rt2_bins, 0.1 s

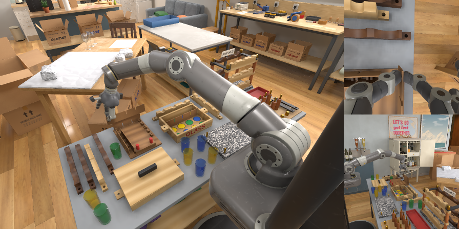R 815 289 131, 16 25 -96, 99 -5 16, 0, tips 0 -11 175, 30 102 173, 0 9 177, -30 104 172. Base. Camera -80 447 784, 66 -43 -62, -56 -82 -3

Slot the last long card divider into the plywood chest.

0 119 116 133 127 128 128 255 128 128 128 128 128 128 128 128 128 128 128 128 128 128 128
